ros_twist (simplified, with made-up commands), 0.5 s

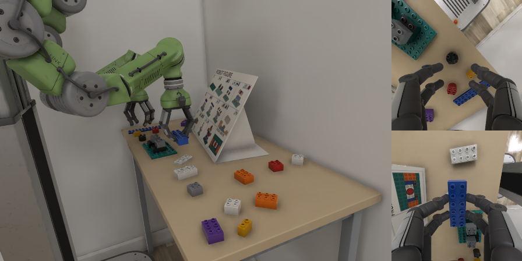R 345 -47 97, 0 -1 -100, -100 3 -1, 24, tips 18 -18 146, 18 22 146, -18 22 146, -18 -19 146. L 277 274 76, 0 0 -100, -69 72 0, 50, tips 19 33 146, 18 -33 146, -18 -33 146, -18 33 146. Base. Camera 113 -812 363, 34 89 -31, 92 -38 -8

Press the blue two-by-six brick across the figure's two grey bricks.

right_twist: {linear: {x: -0.061, y: 0.217, z: 0.004}, angular: {x: -0.01, y: 0.00, z: 0.08}}
right_gripper: {position: 0.010}
right_thumb: {thumb_x: 0.000, thumb_y: 0.000, thumb_z: 0.000}
right_index: {index_x: 0.000, index_y: 0.000, index_z: 0.000}
right_middle: {middle_x: 0.000, middle_y: 0.000, middle_z: 0.000}
right_ring: {ring_x: 0.000, ring_y: 0.000, ring_z: 0.000}
left_twist: {linear: {x: 0.000, y: 0.001, z: 0.000}, angular: {x: 0.00, y: 0.00, z: 0.00}}
left_gripper: {position: 0.050}
left_thumb: {thumb_x: 0.000, thumb_y: 0.000, thumb_z: 0.000}
left_index: {index_x: 0.000, index_y: 0.000, index_z: 0.000}
left_middle: {middle_x: 0.000, middle_y: 0.000, middle_z: 0.000}
left_ring: {ring_x: 0.000, ring_y: 0.000, ring_z: 0.000}
cmd_vel: {linear: {x: 0.000, y: 0.000}, angular: {z: 0.000}}
